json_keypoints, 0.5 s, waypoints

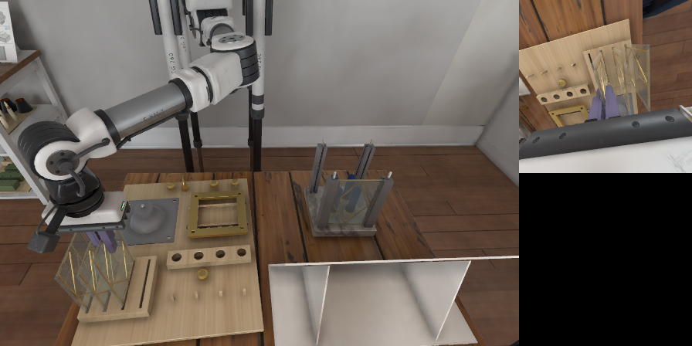R 856 -180 178, 0 0 -100, 3 -100 0, 3. Base. Camera 1183 65 646, -74 8 -67, 8 100 3
{"arm": {"points": [856.5, -179.7, 298.1, 856.1, -168.1, 178.1, 856.8, -191.0, 178.1]}, "base": [0.0, 0.0, 0.000]}

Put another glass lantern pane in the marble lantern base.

{"arm": {"points": [855.0, -175.3, 325.4, 854.6, -165.2, 205.4, 855.1, -185.2, 205.4]}}
